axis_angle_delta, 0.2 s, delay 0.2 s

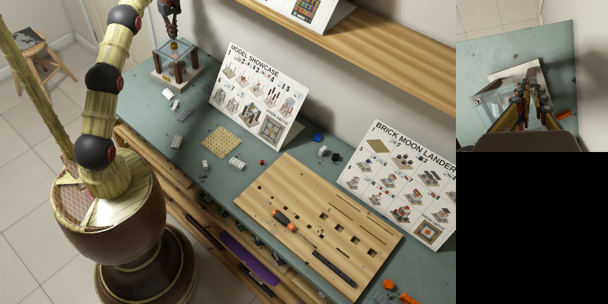R 649 518 188, 0 0 -100, 100 1 0, 8. Base. Camera -54 -830 1298, 35 47 -81, 79 -61 -1

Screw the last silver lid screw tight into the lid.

position: -0.5 0.5 0.0; rotation: 0.01 -0.01 -1.00 57.0; gripper: 0.0
base: 0.0 0.0 0.0
